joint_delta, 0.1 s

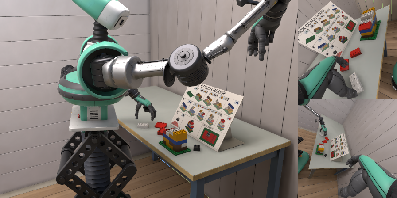R joints 99 43 -47 56 101 -111 -50, 524 -308 1287, 0 1 -100, 27 96 1, 77, tips 15 1 124, 24 93 125, 6 92 125, -10 40 66, -22 39 59. L joints -53 37 33 126 67 -48 -32, 265 380 826, 0 -1 -100, -92 38 0, 80, tips 15 1 125, 24 -94 125, 6 -94 125, -10 -40 66, -21 -39 59. Torso joints 315. Base. Camera -20 -1161 1426, 19 94 -30, 98 -20 -1

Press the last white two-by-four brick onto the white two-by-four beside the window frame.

R499500500501500500500501t500500500i500501500m500500500r500500500l501500499 L504479501482513495451499t500499500i500500500m500501500r500500499l501500499 B500500500
